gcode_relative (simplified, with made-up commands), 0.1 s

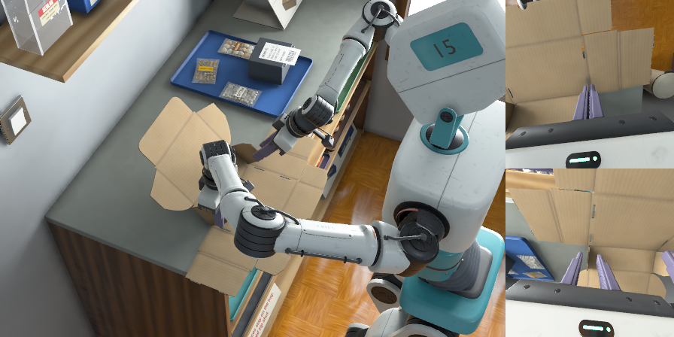R 522 -39 934, 57 4 -82, 0 100 4, 35. L 526 188 893, 1 0 -100, -6 100 0, 2. Base. Camera -15 1031 2309, 30 -56 -77, -89 -46 -1

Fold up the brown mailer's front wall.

T1 G91 G1 X-13.8 Y5.1 Z-3.1 A3.2 B2.6 C-4.7 S37.8
T2 G91 G1 X-2.3 Y0.0 Z-2.7 A0.3 B-3.8 C0.1 S0.0
